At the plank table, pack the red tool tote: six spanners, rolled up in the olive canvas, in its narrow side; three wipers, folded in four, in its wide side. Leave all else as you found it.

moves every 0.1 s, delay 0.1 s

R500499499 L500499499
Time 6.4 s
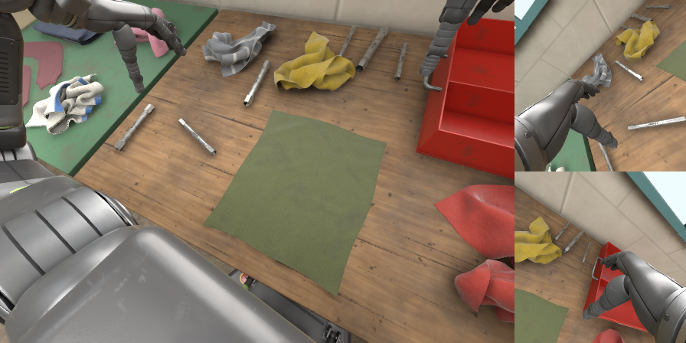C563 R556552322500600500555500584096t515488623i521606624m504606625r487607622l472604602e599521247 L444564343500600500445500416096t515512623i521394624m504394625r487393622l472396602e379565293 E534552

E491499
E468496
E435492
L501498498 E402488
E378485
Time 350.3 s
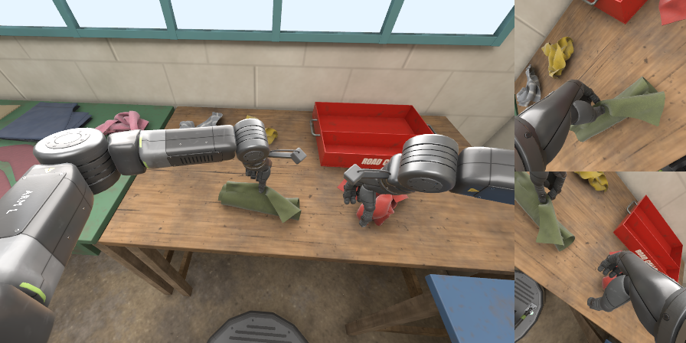C549 R560614318501597474494526596060t515509625i521584625m504584626r487585622l473587609e628545266 L503627343493595470478470407000t515448622i515434625m506455563r490457556l478458551e424567315 E504546

hold
hold
hold
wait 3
R495500499503500499500t500499500i500501500m500501500l500501500
R491502499506501499500t500498500i500502500m500502500r500502500l500502500
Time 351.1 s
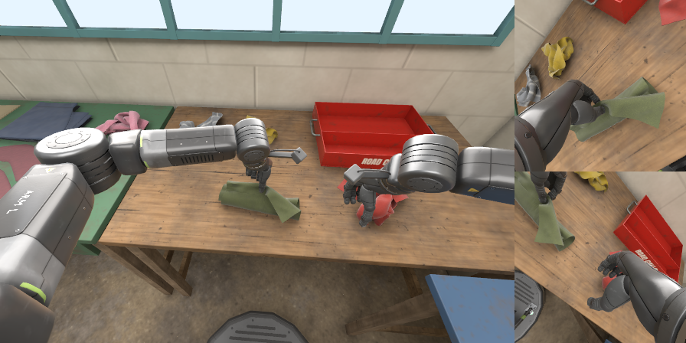C549 R560614318501597475494525597060t515509625i521584625m504584626r487585622l473587609e627545266 L503627343493595470478469407000t515448622i515434625m506455563r490457556l478458551e424567315 E504546

R484504498510503499500
R479506498514505499500t500497500i500503500m500503500r500503500l500502500
R475507498517506499500r500503500l500502499e487508522
R474508499518506499500t500497500i500503500m500503500r500503500l500502499e481511528
R473508499518506499500t500497500i500503500m500503500r500503500l499503499
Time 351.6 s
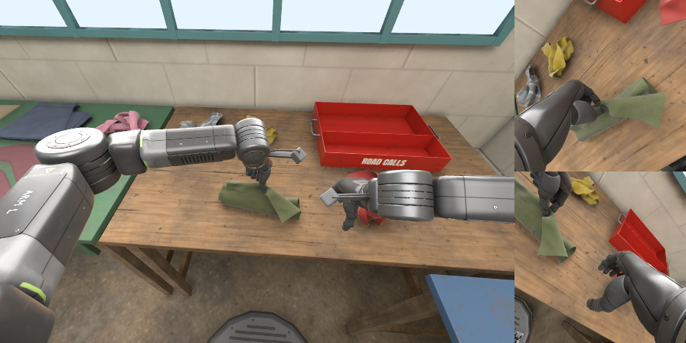C549 R551617319502600497502503600067t515506625i521588625m504588625r487588622l473589609e624547272 L503627343493595470478469407000t515448622i515434625m506455563r490457556l478458551e424567315 E504546

R473508498518506499500t500497500i500503500m500503500r501503500l499505498 L499499500
R472508498518506499500t500497500i500503500m500503500l499505498e464521538
R471508498518507499500t500496500i500503500m500503500r500503500l499505498e448504547
R472509498517506499500m500503500l499505498e427478553
R475508500517505499500t500497500i500502500r500503500l499505498e418477546
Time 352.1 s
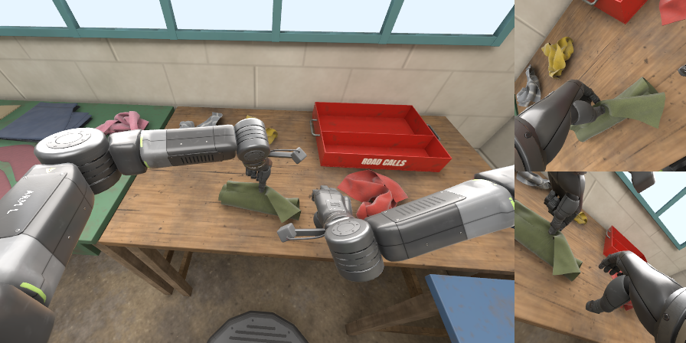C549 R537622319506596528513471595076t515501625i521592625m504592626r488593622l473591608e606555292 L503627343493595470478469407000t515448622i515434625m506455563r490457556l478458551e424567315 E504546

R475509501516505499500e425495534
R475512501513504499500m500501500e439515521
R475515501511502498500e448520514
R477515503509500498500e456518508
R480512505507500499500e467514504
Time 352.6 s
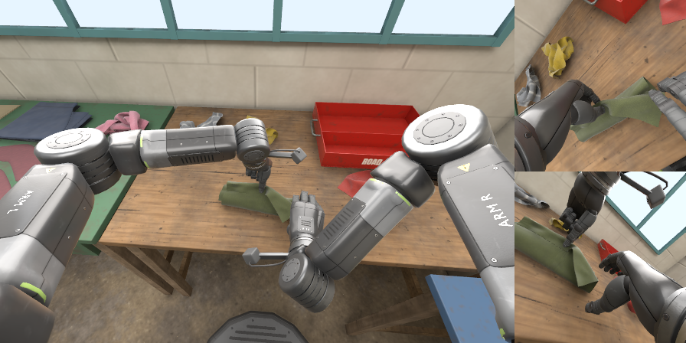C549 R525628321510586551517448584080t515499625i521594625m504594626r488595622l473593608e572554308 L503627343493595470478469407000t515448622i515434625m506455563r490457556l478458551e424567315 E504546

R484510508505500499500e477510502
R492506511503500499500e489502501
R498502514e498496500
R502499516e503492500
R503499516e505491500
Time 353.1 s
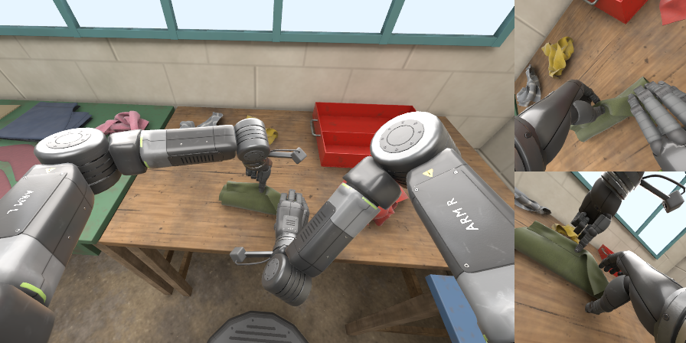C549 R519632328512582556516443580080t515499625i521594625m504594626r488595622l473593608e561558309 L503627343493595470478470407000t515448622i515434625m506455563r490457556l478458551e424567315 E504546

R503497515
R503493513
R503490509
R502487505
R502485504
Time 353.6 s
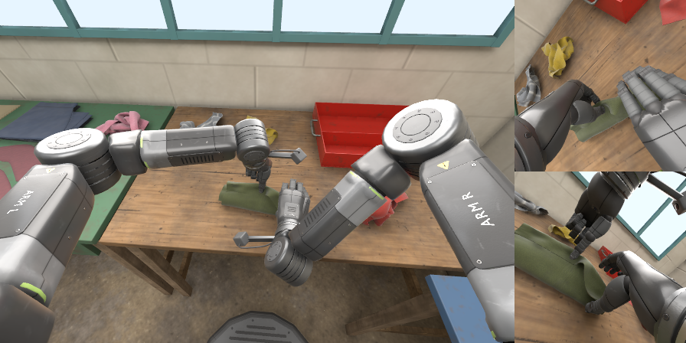C549 R521630335512582556516443581080t515499625i521594625m504594626r488595622l473593608e564553309 L503627343493595470478469407000t515448622i515434625m506455563r490457556l478458551e424567315 E504546

R502486504
R503487506
R504488508
R505489510
R506490510
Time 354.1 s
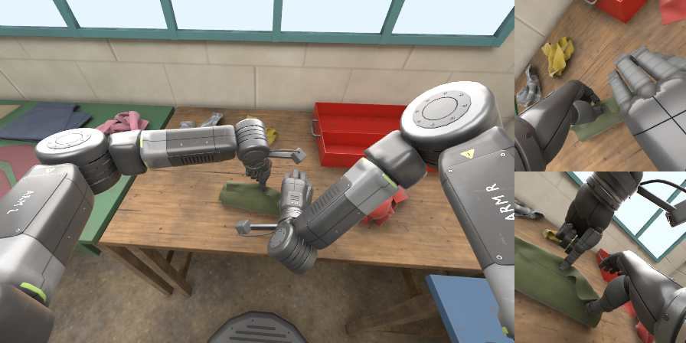C549 R522623338512582556516443581080t515499625i521594625m504594626r488595622l473593608e567546309 L503627343493595470478469407000t515448622i515434625m506455563r490457556l478458551e424567315 E504546

R507492512
R507496513
R507499514
R508500514
R508502514
